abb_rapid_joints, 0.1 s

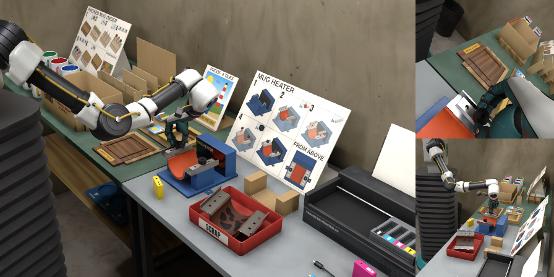R joints 28 35 72 68 -103 -87, 453 -390 109, 0 -1 -100, 9 100 -1, 20, tips 15 29 124, 24 64 125, 7 63 125, -10 40 61, -21 40 56. Torso joints 440. Base. Camera -768 -1297 952, 74 48 -48, 54 -84 0
MoveAbsJ [27.6,34.7,71.9,68.4,-102.7,-86.8], vmax, fine, tool0;
g_MoveTo 19.6;
Set_thumb [15.3,29.3,124.1];
Set_index [23.5,64.4,124.9];
Set_middle [6.6,63.4,124.6];
Set_ring [-9.7,40.3,61.3];
Set_little [-21.1,39.8,55.6];
Set_torso [439.6];
Set_base [0.0,0.0,0.0];

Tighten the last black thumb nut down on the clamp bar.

MoveAbsJ [14.7,40.7,86.8,71.5,-82.9,-58.9], vmax, fine, tool0;
g_MoveTo 5.0;
Set_thumb [17.3,50.9,117.1];
Set_index [22.4,55.6,122.7];
Set_middle [6.2,54.8,121.6];
Set_ring [-9.7,40.3,58.6];
Set_little [-20.6,40.2,53.6];
Set_base [0.0,0.1,0.0];
